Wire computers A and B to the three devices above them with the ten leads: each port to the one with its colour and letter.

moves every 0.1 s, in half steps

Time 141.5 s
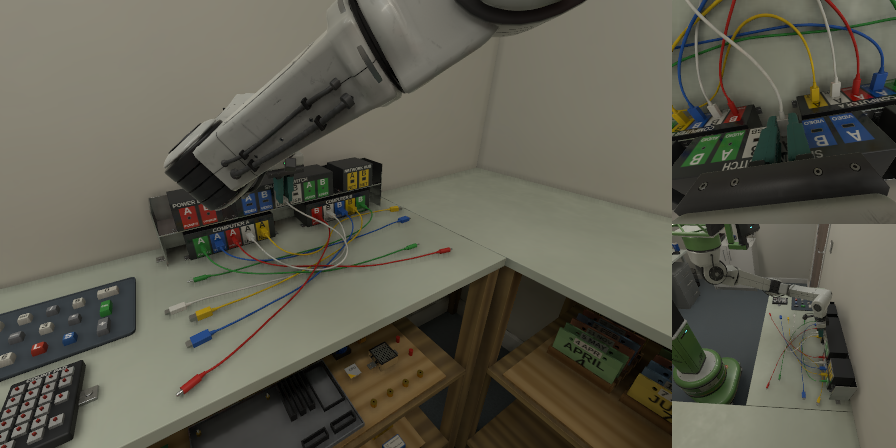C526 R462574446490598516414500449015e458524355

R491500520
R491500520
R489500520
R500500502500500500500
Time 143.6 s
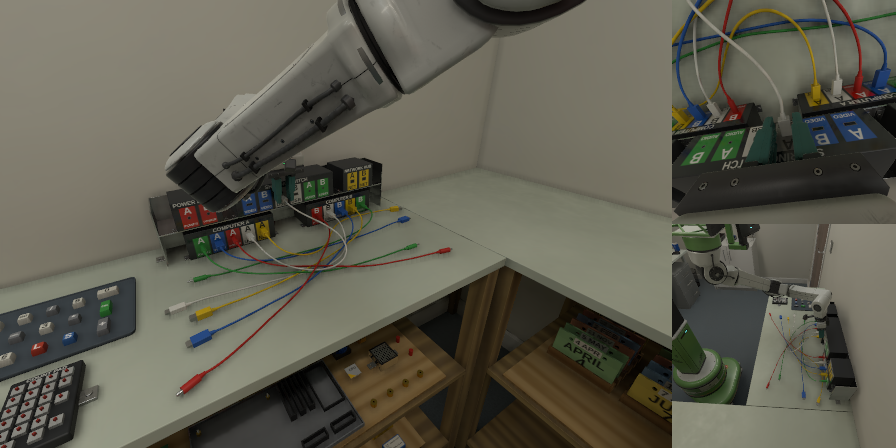C526 R462574447490598517414500450025e458525355

hold
hold
hold
R508478485
R514458471500496502500
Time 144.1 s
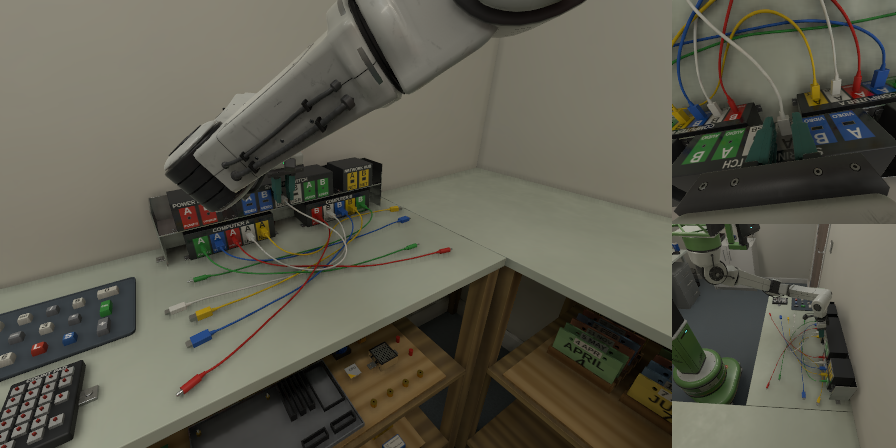C526 R462573446490598517414500450025e457525354

R502458461500484502500
R487472459500472500527
R475486459500464498500
R472496462500462500500e494504475
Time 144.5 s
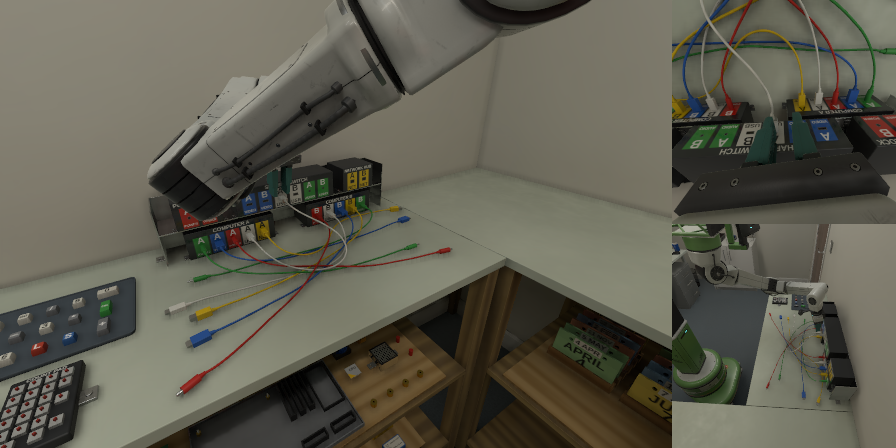C526 R460566438487598516424500435025e455526348

R468504465500462500500
R468506465500462500500
R470510464500462500500
R470514466498462500500
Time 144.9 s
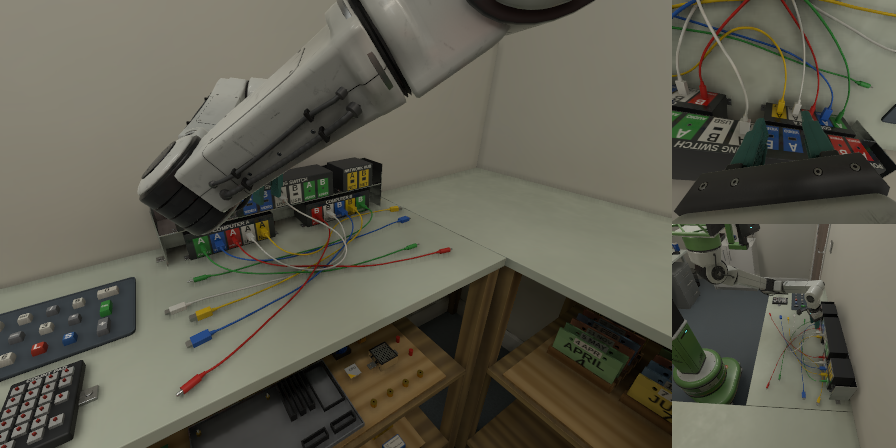C526 R454567430483598512445500416052e455528342

R468520467498460500500
R470522464500460500500
R470524464500462500500
R470524464500462500500e504514477
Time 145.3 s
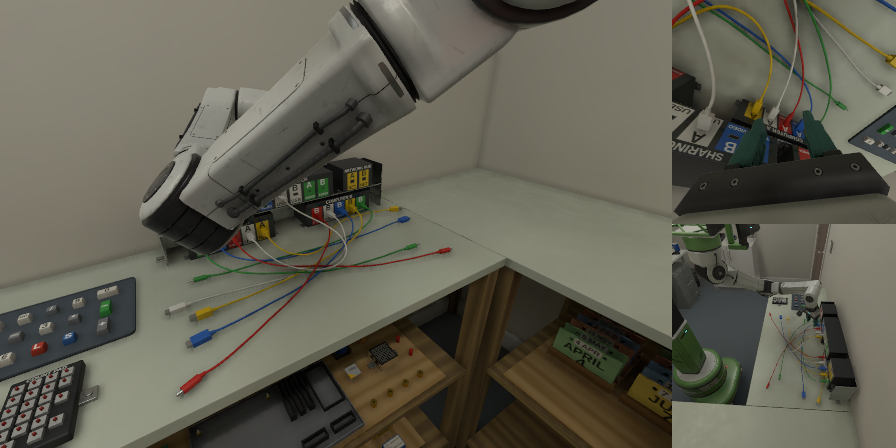C526 R447572423480598506471500404052e457532338

R470526464500462500500
R470524464500462500500
R470522464500462500500
R472520464500462500500
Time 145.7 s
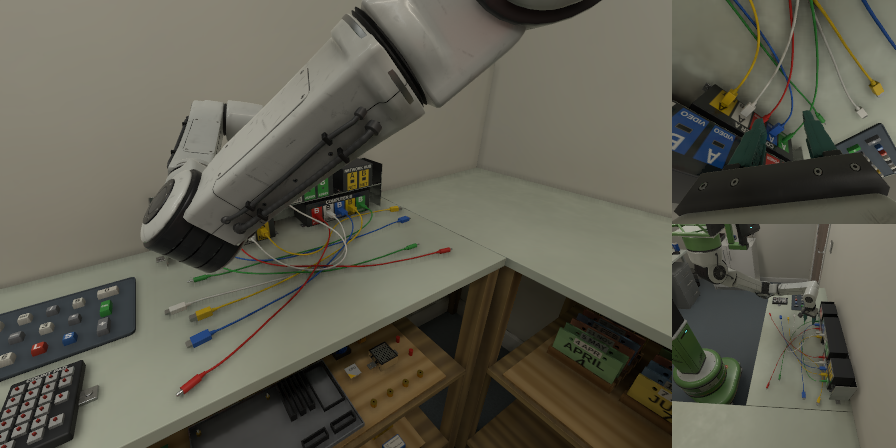C526 R440577415480598500499500400052e459536333

R470518464500462502500
R472518464498462500500
R472516466498462500500
R470514466500462500500e504506487
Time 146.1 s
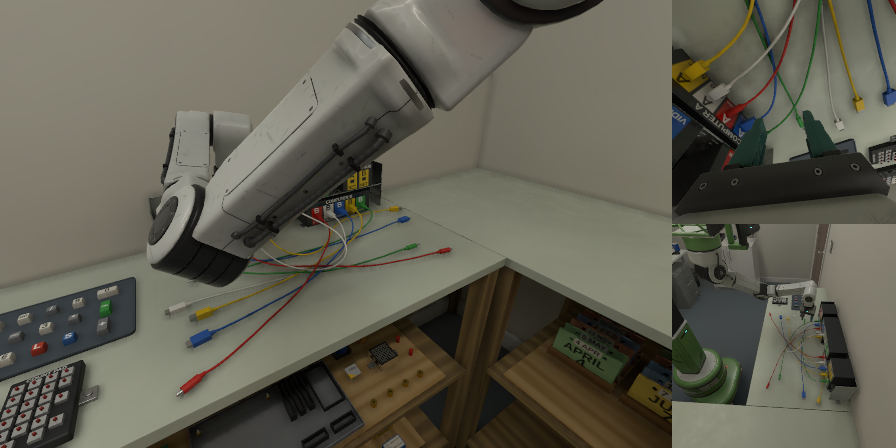C526 R434581408480598494528500404052e461539330

R473516470500470500500e502504486
R474518476500478502500
R479520485500488502500
R484518490
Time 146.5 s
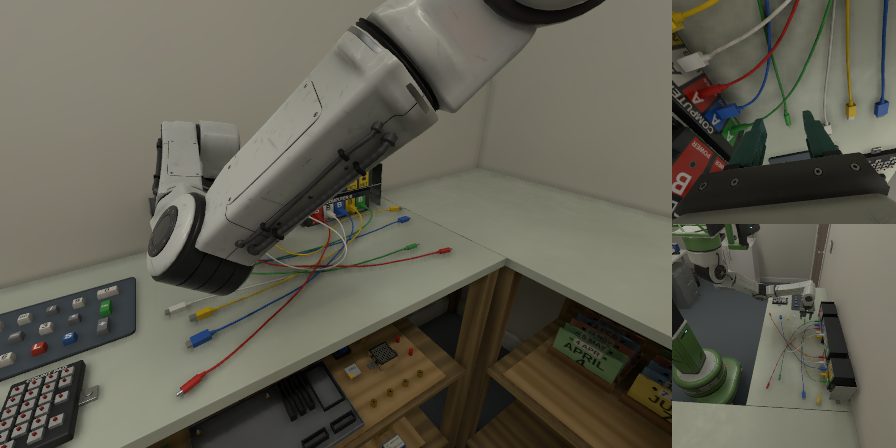C526 R429585403481598491543500410052e462540328

R489512496
R496504499500500500500
hold
hold
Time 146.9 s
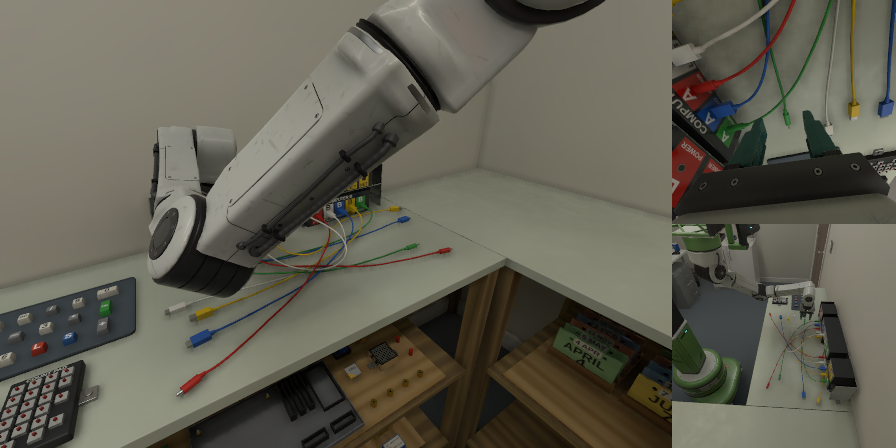C526 R427587402481598491544500410052e462540328

R491512495500500500470
R480526489
R467542483500498500500
R463550482
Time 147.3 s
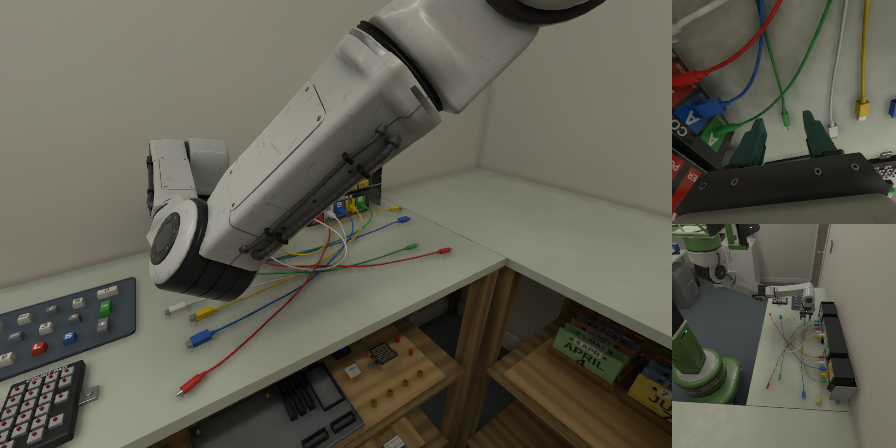C526 R422594399481598491545500411049e462541327

R471548484
R484538490
R493526497e500500500
R498514500
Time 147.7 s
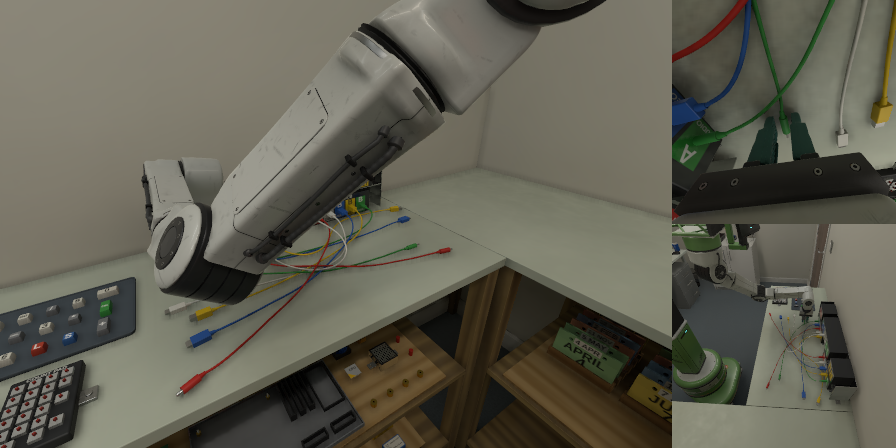C526 R419601398481598491545500411022e463542327

R498506498
hold
hold
R502498500500500500478
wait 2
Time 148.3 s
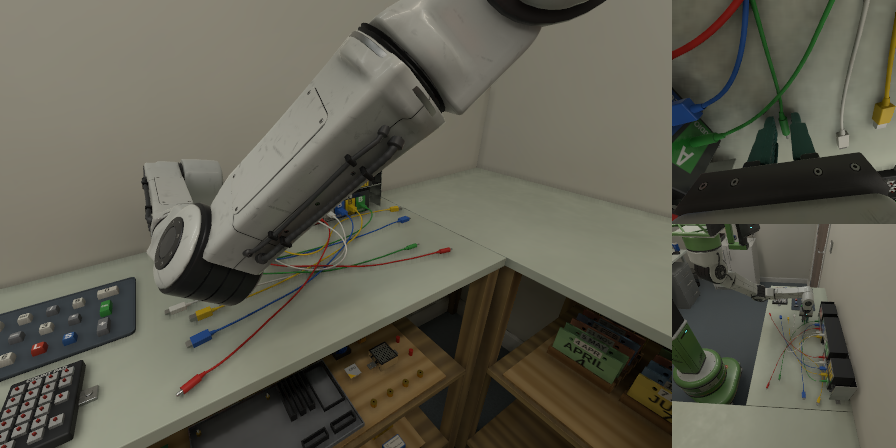C526 R419602397481598491545500411022e463542326

hold
hold
hold
hold
hold
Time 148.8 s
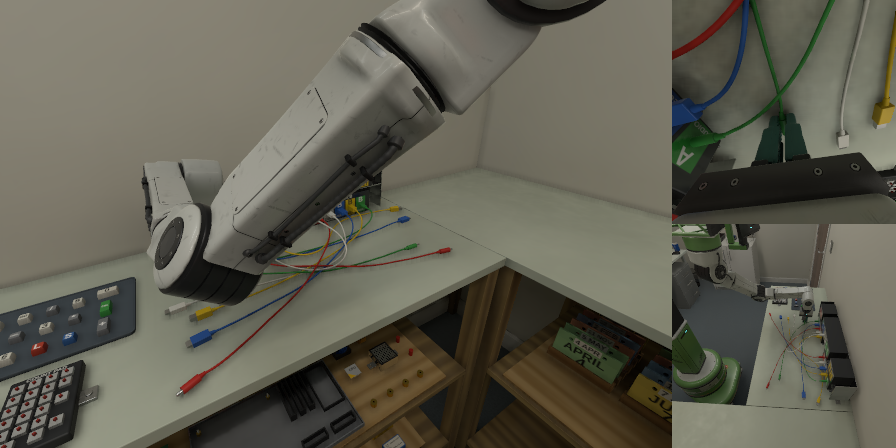C526 R419602397481598491545500411010e463542326

R502474500
R510448498500502500500
R536436494500512500500
R567440491500524500500
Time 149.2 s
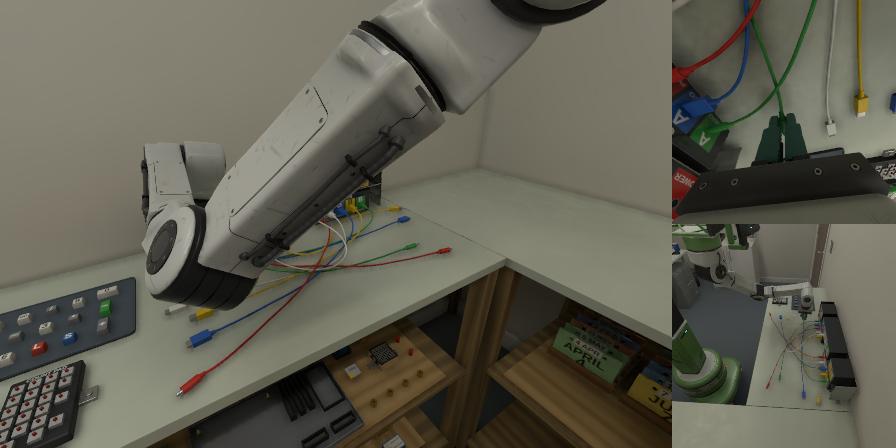C526 R424591397480598492539501408010e463542324

R588444490500532498500e510510462
R593448489498534498500e505502465
R594452491498536498500e485484468
R593454497500536500500e463460473
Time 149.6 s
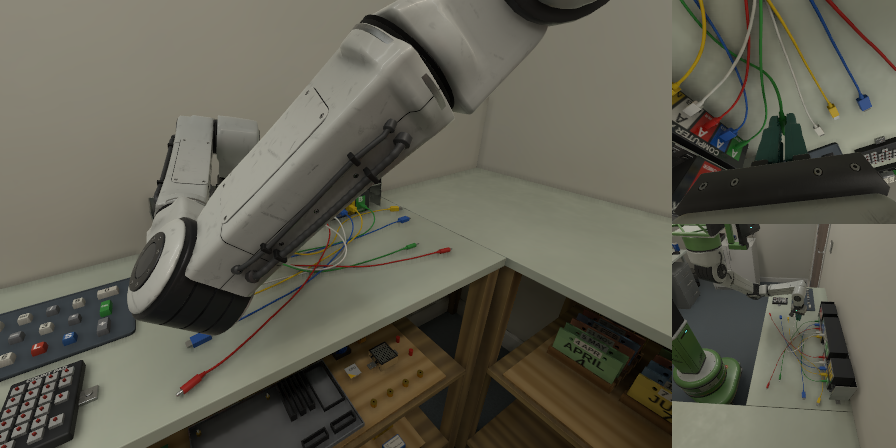C526 R443580395479598497515500401010e463542316

R588456506500536498500e449438488
R586460517500538498500e445428509
R580466530498538498500e446428531
R573472541500538498500e453428550
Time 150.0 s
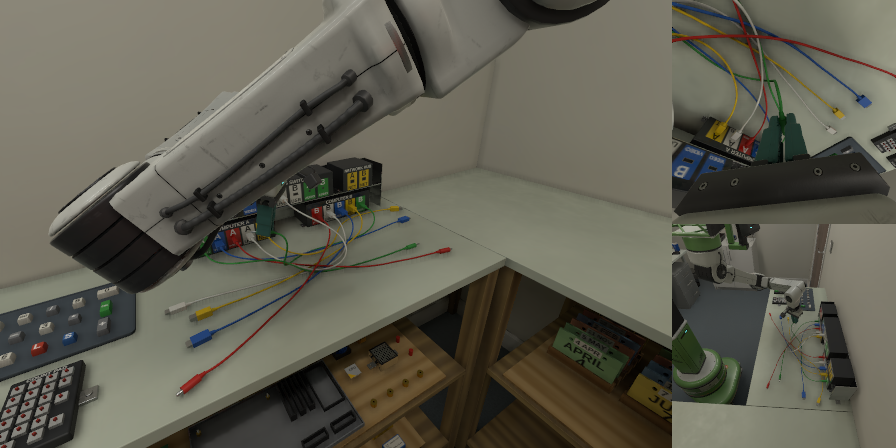C526 R461572399479598502488500401010e452528317

R569476550500538498500e463436563
R563478555500538498500e480460568
R562478559500538498500e495478570
R560480561502536500500e501482571
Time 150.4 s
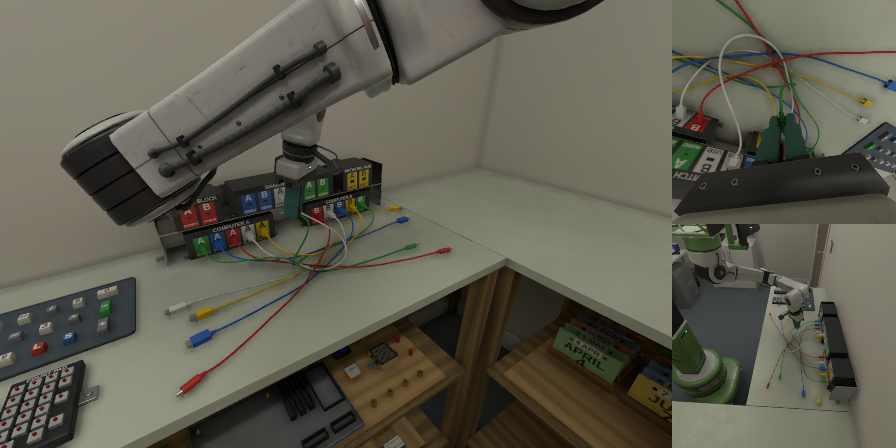C526 R474568411481598508461500408010e447519331

R557484566502536500500
R552488573500538500500
R549494579500538500500
R546498586500538500500
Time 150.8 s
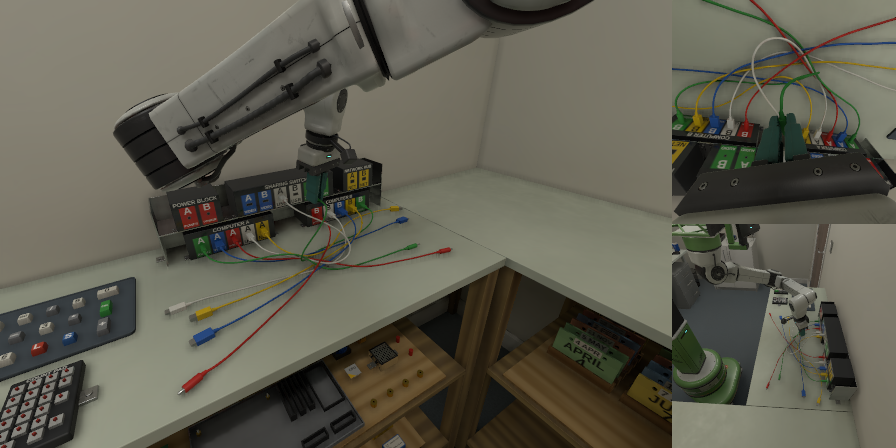C526 R485566427484598512437499422010e450515348

R541504593502538500500
R538506597502536500500e529482578
R534510600502536500500e535486577
R532514596502534500500e542498570
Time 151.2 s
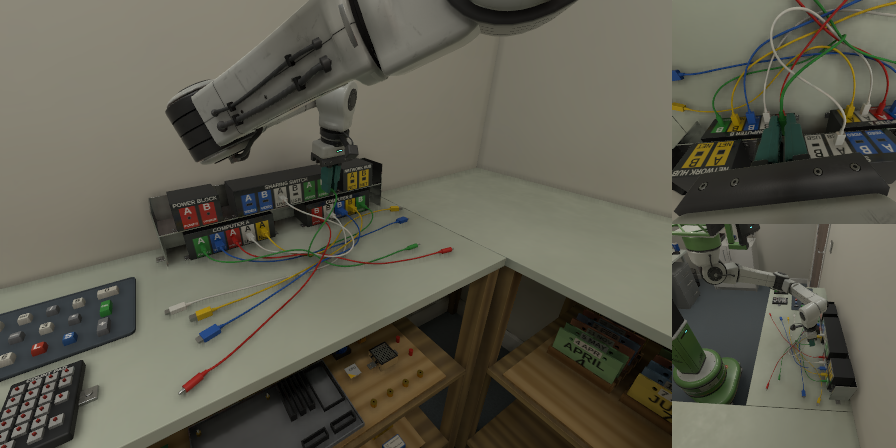C526 R493568448488598516418500442010e456512365

R514526577502524500500
R496534553502512500500
R487530532
R489516522
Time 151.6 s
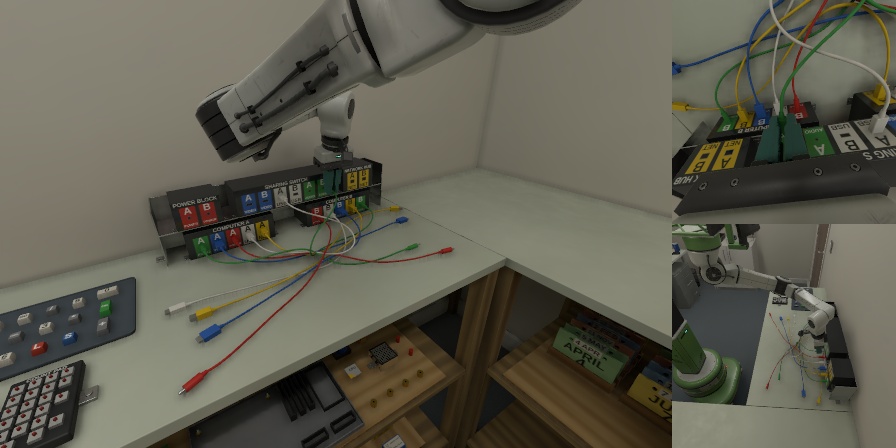C526 R493574458490598518414500449010e462514373

R494506511
R497502505
hold
hold
R500498500
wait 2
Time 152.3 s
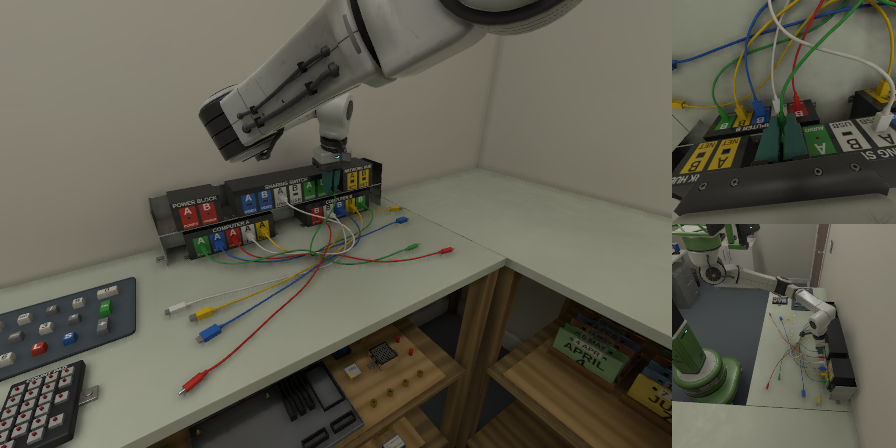C526 R492574459489598518414500449010e463514374

R498498502
R495498507
R495498509
R495498509
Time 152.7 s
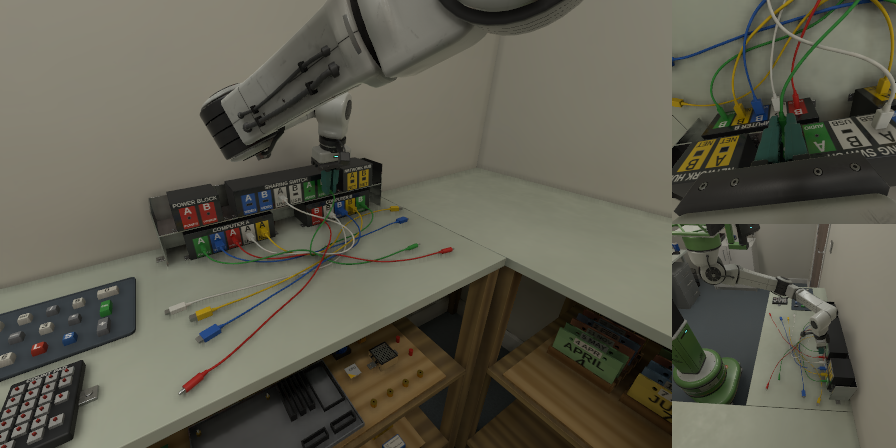C526 R492574461490598518414500449010e464514375

R495498509
R493500509
R494498511
R494498511
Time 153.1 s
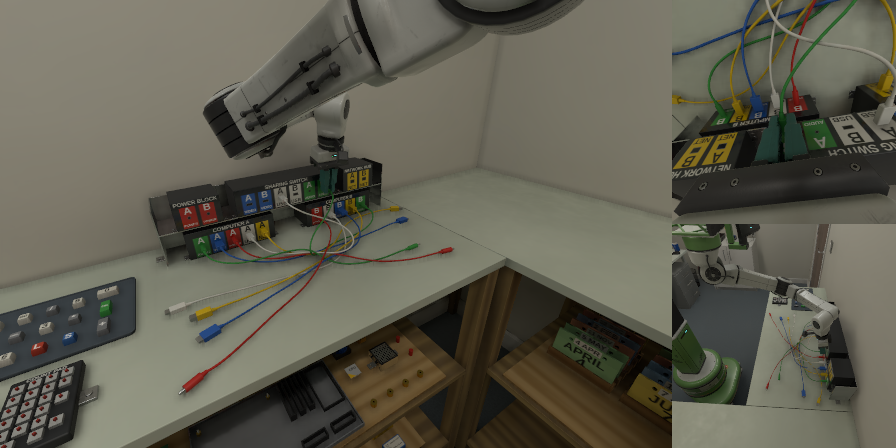C526 R491574462490598518414500449010e464513376

R494498511
R492498511
R490498516
R490498516502500502500
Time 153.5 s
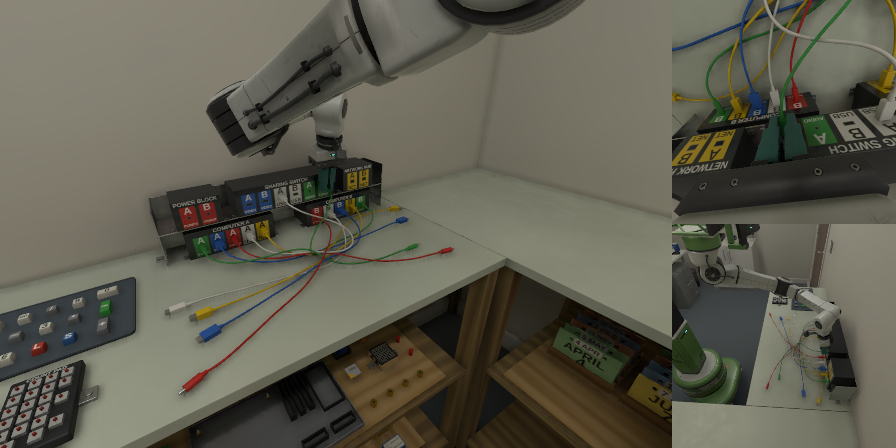C526 R490574464490598517414500449010e465513377

R490498516
R489498518
R500500500500500500500
R500500500504500501500
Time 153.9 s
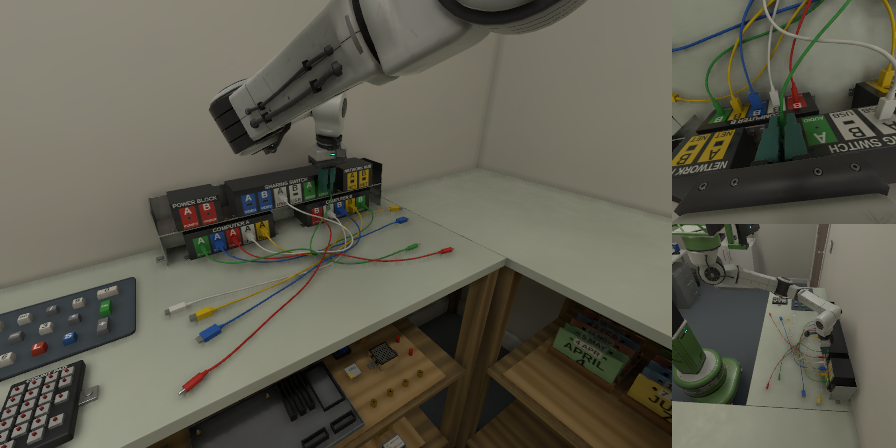C526 R490574464490598516414499449010e466513378

hold
R498500502
hold
hold
R500498500502500502510
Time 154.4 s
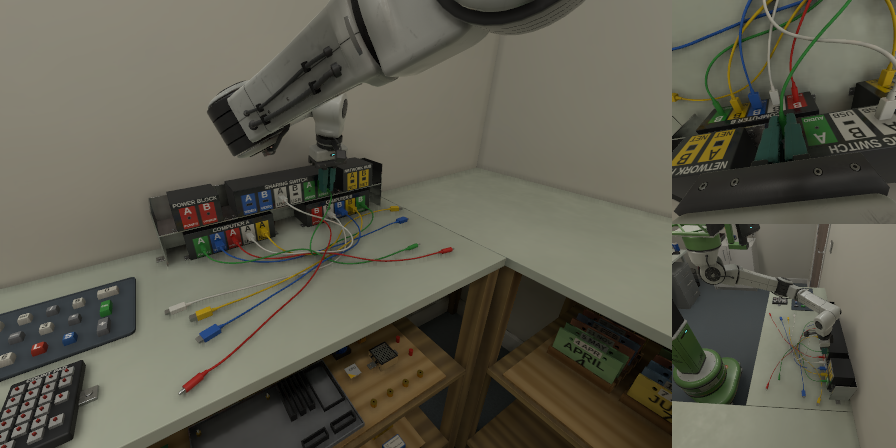C526 R490574464490598517414500449010e465513377

hold
R502498498
hold
hold
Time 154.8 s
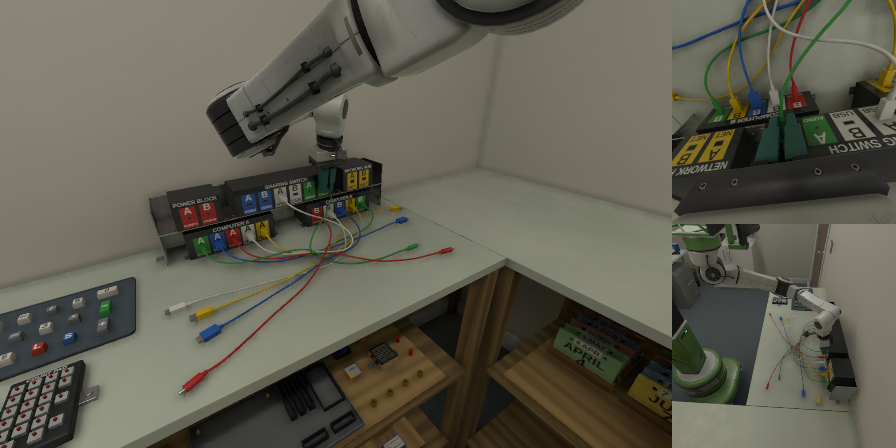C526 R490574464489598518414500449010e465513377

hold
hold
hold
hold
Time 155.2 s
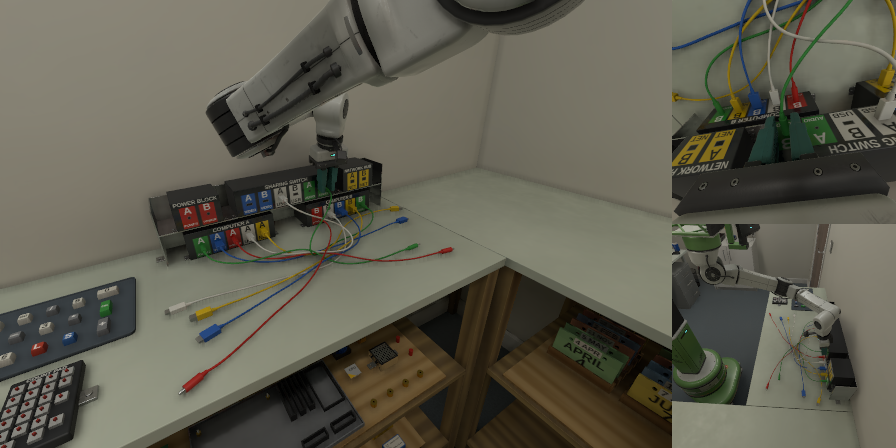C526 R490574464489598518414500449020e465513377

R508478487
R511458468500498500500
R502460439500486500500
R488478415500474500540e460506440
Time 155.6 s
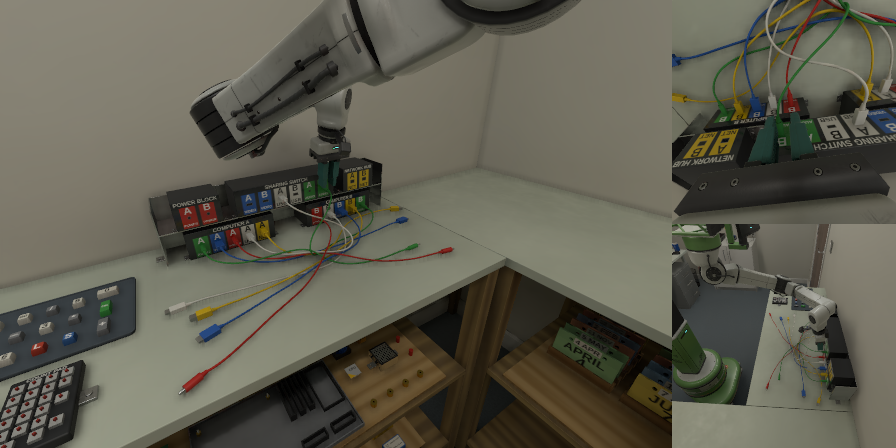C526 R491568457488598518416500446020e461513372

R476496403500466500540e460514427
R470506400500462498540
R470512400498462498540
R469512398498462500535
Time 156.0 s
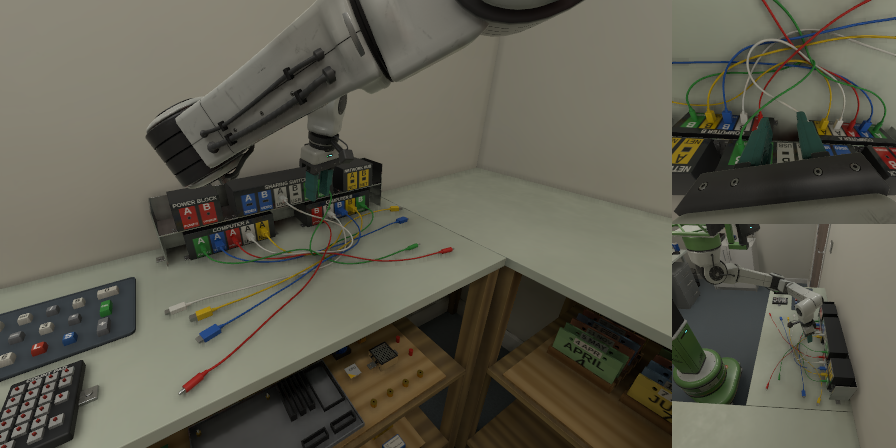C526 R484569434484598514435500424041e454517356

R469512398498460500500
R467512398498460500500e486524411
R467512398498462500500e486514411
R469512398500462500500e480494410
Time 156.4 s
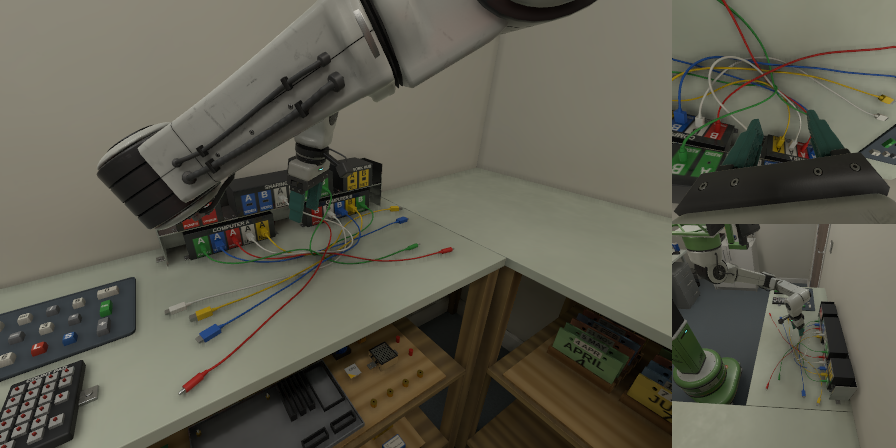C526 R478571412481598509459500409062e450522337

R470512400500460500500e485492409
R470510400498460498500e487486409
R470510400498462498500e489480409
R470512400498462500500e499488405
